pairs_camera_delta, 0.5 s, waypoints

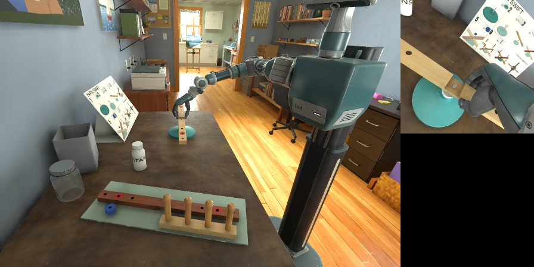R -107 -99 1156, -5 91 40, -98 3 -20, 30, tips 16 27 124, 20 72 125, 3 71 125, -13 70 121, -28 69 110. Base. Camera 1318, 3 -89 -46

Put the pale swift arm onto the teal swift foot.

position x=+0 y=+2 z=+1 rotation rx=-0.1 ry=+0.0 rz=+0.0 grip=-15 thumb thumb_x=+2 thumb_y=+34 thumb_z=-14 index index_x=+0 index_y=-14 index_z=-4 middle middle_x=+1 middle_y=-14 middle_z=-5 ring ring_x=+0 ring_y=-4 ring_z=-1 little little_x=+0 little_y=+0 little_z=+0 | base forward=+0 left=-1 turn_left=+0.0
